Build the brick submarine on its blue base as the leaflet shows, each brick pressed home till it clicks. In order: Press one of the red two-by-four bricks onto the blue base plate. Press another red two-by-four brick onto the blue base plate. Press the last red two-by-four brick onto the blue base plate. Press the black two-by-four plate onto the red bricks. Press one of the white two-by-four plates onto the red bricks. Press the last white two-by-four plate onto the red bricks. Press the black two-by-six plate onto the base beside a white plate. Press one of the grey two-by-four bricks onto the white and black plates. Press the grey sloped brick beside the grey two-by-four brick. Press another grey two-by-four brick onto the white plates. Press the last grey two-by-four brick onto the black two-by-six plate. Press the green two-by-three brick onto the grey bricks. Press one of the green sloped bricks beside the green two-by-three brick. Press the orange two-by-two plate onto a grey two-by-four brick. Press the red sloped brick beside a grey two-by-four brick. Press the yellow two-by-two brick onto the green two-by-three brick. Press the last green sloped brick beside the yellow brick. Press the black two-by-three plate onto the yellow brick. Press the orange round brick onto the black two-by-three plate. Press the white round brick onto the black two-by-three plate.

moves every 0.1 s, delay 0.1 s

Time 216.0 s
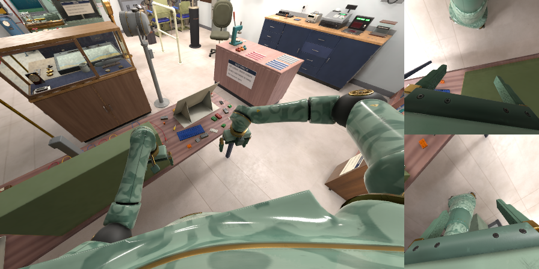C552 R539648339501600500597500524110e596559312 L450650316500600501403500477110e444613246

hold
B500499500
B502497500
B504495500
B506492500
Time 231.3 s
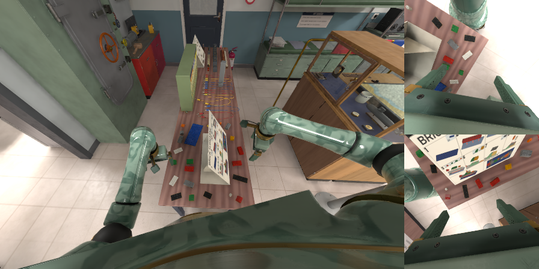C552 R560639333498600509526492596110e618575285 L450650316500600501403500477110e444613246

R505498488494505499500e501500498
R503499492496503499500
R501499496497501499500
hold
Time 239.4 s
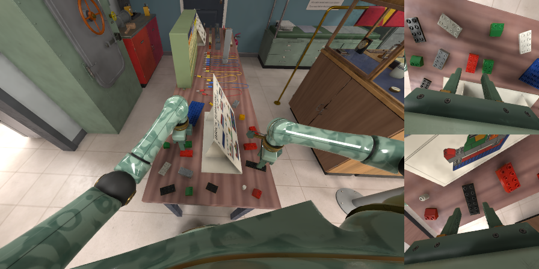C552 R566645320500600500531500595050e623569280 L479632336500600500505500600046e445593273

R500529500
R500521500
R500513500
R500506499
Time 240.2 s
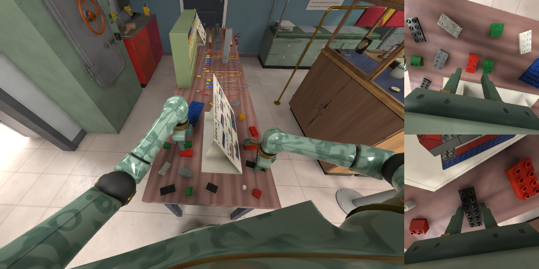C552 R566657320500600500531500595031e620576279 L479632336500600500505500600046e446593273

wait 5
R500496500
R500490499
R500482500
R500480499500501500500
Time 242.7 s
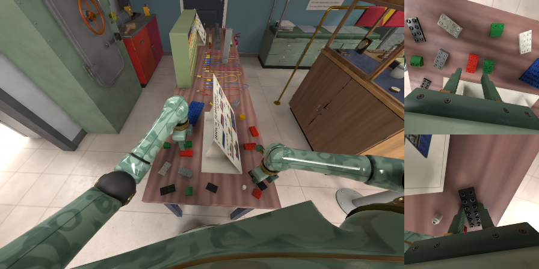C552 R564657303500600500589500546031e624574273 L479632336500600500505500600046e446593273

hold
R500500500500500500500
hold
hold
hold
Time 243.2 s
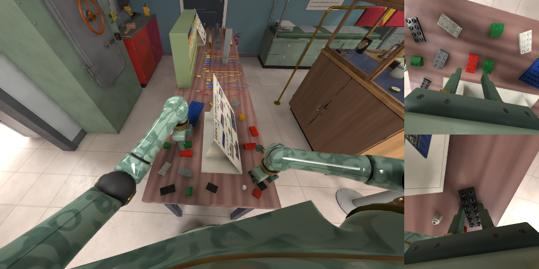C552 R564657303500600500589500545030e624574273 L479632336500600500505500600046e445593273

R500500500500500500514
hold
hold
hold
R500496500
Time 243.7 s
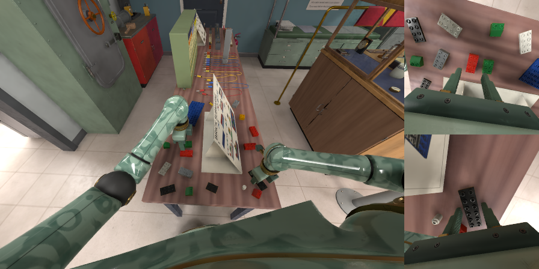C552 R564657303500600500589500545044e624574273 L479632336500600500505500600046e446593273

R500486500500499500500
R500478502500496500500
R500478508500490500500
R500482515500485500505
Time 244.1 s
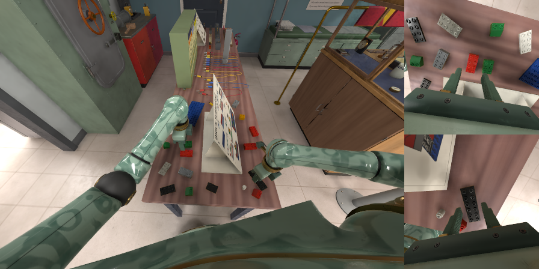C552 R564649304500600500585500552045e625570275 L479632336500600500505500600046e446593273

R500486522500483500500
R501490525500482500500
R501492526500482500500
R500494527500482500500
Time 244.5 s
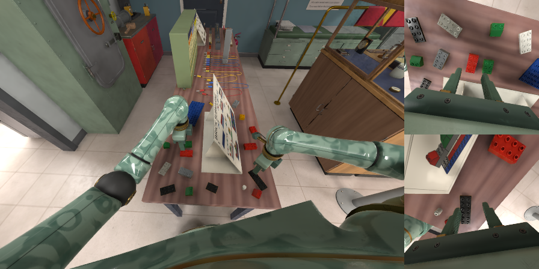C552 R564644315500600500569500573050e624570278 L479632336500600500505500600046e445593273

R500496527500482500500
R501498527501482500500
R501499526501483500500
R500499527501483500500
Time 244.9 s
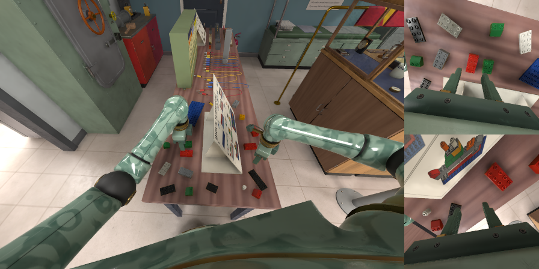C552 R564643325500600500549500587050e621572282 L479632336500600500505500600046e446593273

R500500527500482500500
R501502527500482500500
R501503527501483500500
R501504525501482499500
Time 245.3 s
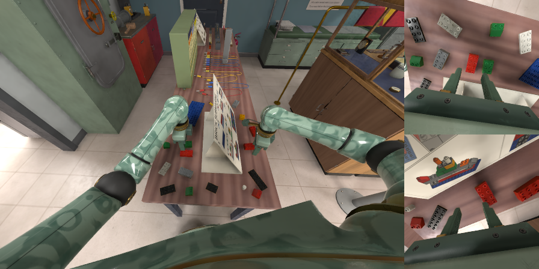C552 R564644339499600499522501598050e614576288 L479632336500600500505500600046e446593273

R500505520501482499500
R500506514501484500500
R500505509501487500500
R500504504500492500500
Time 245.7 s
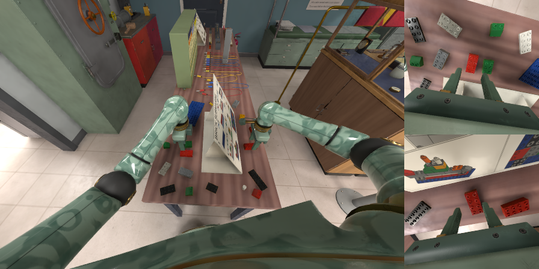C552 R565647346500600500498500600050e610578291 L479632336500600500505500600046e446593273

R500504501500496500500
R500503500
hold
hold
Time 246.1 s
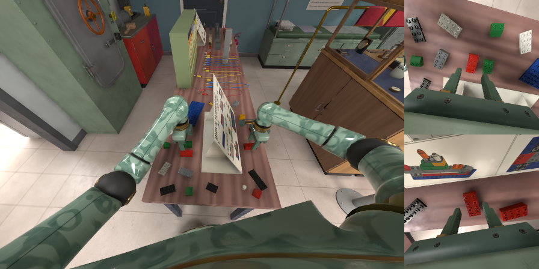C552 R565648346500600500494500600050e609579291 L479632336500600500505500600046e446593273

hold
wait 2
R500505500500499500500
R500511501
R500513501500499500500
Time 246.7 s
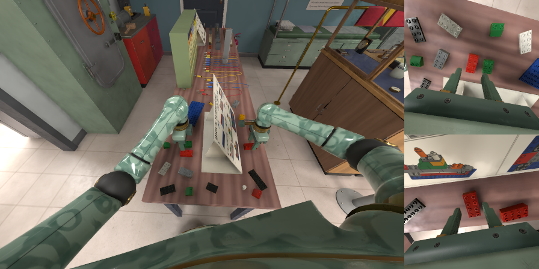C552 R565650346500600500493500600050e609579291 L479632336500600500505500600046e446593273

R500512500
R500509500
R500505500
R500502500
